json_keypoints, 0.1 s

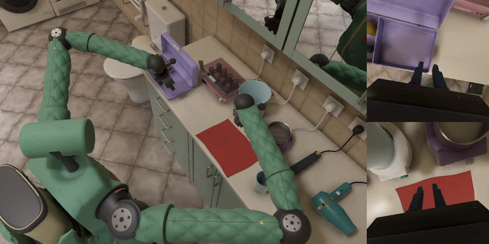R 737 -311 904, 18 -7 -98, -33 -94 0, 24. L 705 135 914, 32 -10 -94, -31 -95 0, 24. Base. Camera 13 -596 1990, 42 40 -81, 65 -76 -3
{"right": {"points": [715.7, -302.9, 1021.9, 744.5, -290.1, 904.0, 729.8, -331.5, 904.1]}, "left": {"points": [667.1, 147.4, 1027.0, 698.7, 114.7, 913.9, 712.2, 156.1, 914.0]}, "base": [0.0, 0.0, 0.000]}

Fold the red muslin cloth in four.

{"right": {"points": [715.6, -302.9, 1021.5, 744.4, -290.3, 903.7, 729.7, -331.7, 903.8]}, "left": {"points": [646.0, 90.1, 1025.3, 677.9, 57.0, 912.4, 691.8, 98.3, 912.6]}}
